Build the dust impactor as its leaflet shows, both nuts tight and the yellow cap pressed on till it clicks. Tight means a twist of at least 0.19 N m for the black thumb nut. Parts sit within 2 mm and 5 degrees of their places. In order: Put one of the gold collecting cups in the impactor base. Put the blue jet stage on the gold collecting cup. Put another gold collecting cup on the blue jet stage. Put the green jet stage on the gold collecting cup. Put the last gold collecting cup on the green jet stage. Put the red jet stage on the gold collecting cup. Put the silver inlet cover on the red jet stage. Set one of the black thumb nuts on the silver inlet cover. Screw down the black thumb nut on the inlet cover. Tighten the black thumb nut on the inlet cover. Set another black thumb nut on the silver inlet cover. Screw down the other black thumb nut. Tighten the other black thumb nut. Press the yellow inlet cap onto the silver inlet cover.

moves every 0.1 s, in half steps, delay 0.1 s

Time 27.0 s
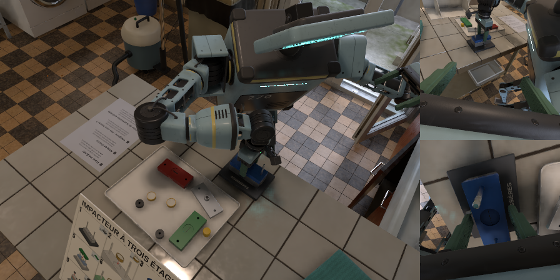C551 R550723402499600501437500422061e473673405 L652669438412544481480503598110e716710487

R496412498499504499483
R471430486496520496500
R442456474493536493500
R422484465492542491500
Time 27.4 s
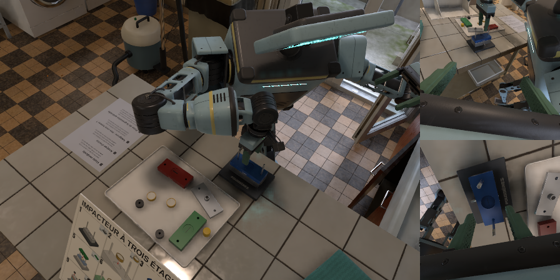C551 R546708400502600498430500429044e468668410 L653669439412544481480503598110e716710487

R413506460490540492500
R411522459489538494500e425522563
R413528460488538495500
R414534462489538497500
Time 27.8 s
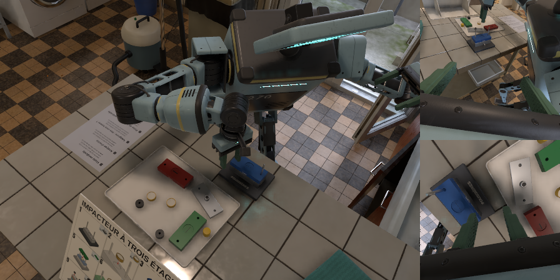C551 R527709391506599489412500453044e451673423 L652669439412544481480503598110e716710487

R416538460489538497500
R414540459489538497500
R414540462489538497500
R414540462489538499500
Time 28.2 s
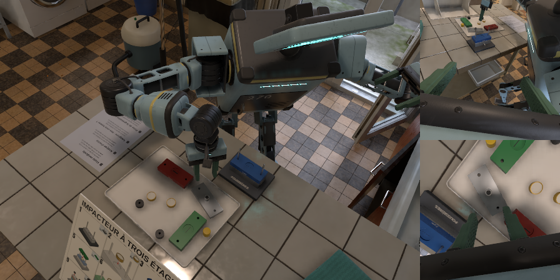C551 R509718383504598480402500480044e441679435 L652669439412544481480503598110e716710487

R416540460487538501500
R424536466489534499500
R435530473490528501500
R456520481493520501500
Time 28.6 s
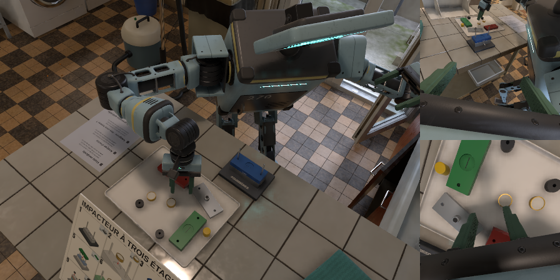C551 R491726375498596472400500507044e437683444 L652669439412544481480503598110e716710487

R475512487496512501500
R489504494
hold
hold
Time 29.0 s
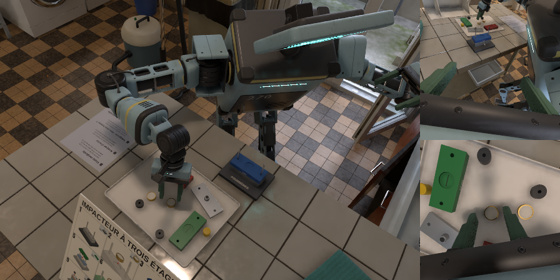C551 R486728373495595470401500515044e436683445 L652669439412544481480503598110e716710487

hold
R500520500
R501538499
R501540499
R501530499
